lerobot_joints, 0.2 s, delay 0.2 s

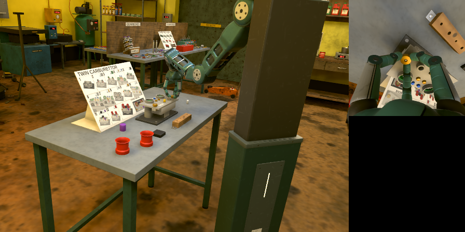R joints -17 32 75 -32 -83 -126, 584 90 110, 0 0 -100, -76 64 1, 20, tips 0 -21 152, 14 8 151, -16 9 152. Torso joints 816. Base. Camera -829 619 545, 87 -34 -35, -34 -94 7
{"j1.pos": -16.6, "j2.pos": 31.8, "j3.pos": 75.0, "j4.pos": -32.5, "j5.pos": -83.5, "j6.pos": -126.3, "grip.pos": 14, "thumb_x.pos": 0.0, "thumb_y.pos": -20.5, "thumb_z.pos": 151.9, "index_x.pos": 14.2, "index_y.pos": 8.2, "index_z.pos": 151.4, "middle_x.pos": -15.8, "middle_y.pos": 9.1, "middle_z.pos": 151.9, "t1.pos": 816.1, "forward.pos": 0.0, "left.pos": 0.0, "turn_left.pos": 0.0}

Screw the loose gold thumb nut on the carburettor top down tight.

{"j1.pos": -17.4, "j2.pos": 45.1, "j3.pos": 49.8, "j4.pos": -38.9, "j5.pos": -106.1, "j6.pos": -77.9, "grip.pos": 3, "thumb_x.pos": 0.0, "thumb_y.pos": -10.2, "thumb_z.pos": 147.9, "index_x.pos": 4.1, "index_y.pos": 2.2, "index_z.pos": 146.3, "middle_x.pos": -3.9, "middle_y.pos": 2.2, "middle_z.pos": 145.8, "t1.pos": 816.1, "forward.pos": 0.0, "left.pos": 0.0, "turn_left.pos": 0.0}
